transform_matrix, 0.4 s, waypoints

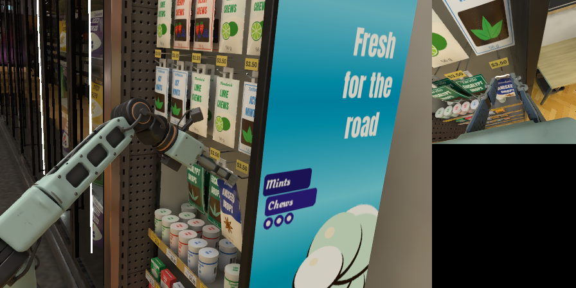R 495 -219 1386, 84 -2 -54, -1 -100 1, 34. Camera -23 -944 1681, 54 81 -24, 84 -54 7
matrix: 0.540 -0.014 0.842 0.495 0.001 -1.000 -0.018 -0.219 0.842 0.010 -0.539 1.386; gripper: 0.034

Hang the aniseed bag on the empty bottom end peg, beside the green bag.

matrix: 0.538 -0.015 0.843 0.519 0.000 -1.000 -0.018 -0.218 0.843 0.009 -0.538 1.385; gripper: 0.031
